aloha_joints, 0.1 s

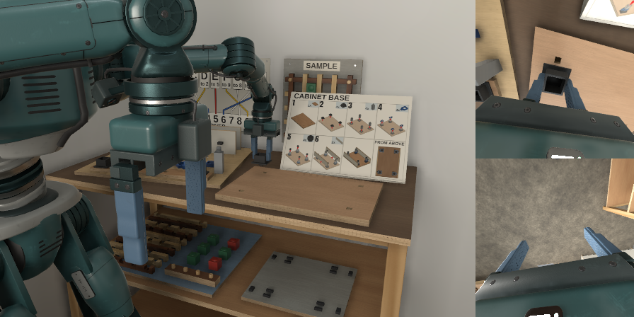R joints 100 48 -90 90 -83 98 -138, 502 -264 273, 0 0 -100, 0 100 0, 110. L joints 95 22 114 81 81 65 -13, 306 634 83, 0 0 -100, 100 -6 0, 38. Torso joints 424. Base. Camera 716 -604 462, -36 89 -29, 93 37 0
[1.650, 0.376, 1.993, 1.410, 1.413, 1.137, -0.220, 0.34, 1.751, 0.845, -1.573, 1.566, -1.451, 1.703, -2.412, 1.00, 0.424, 0.000, 0.000, 0.000]

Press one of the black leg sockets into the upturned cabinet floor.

[1.651, 0.376, 1.992, 1.411, 1.414, 1.137, -0.221, 0.27, 1.751, 0.845, -1.573, 1.566, -1.451, 1.703, -2.412, 1.00, 0.424, 0.000, 0.000, 0.000]
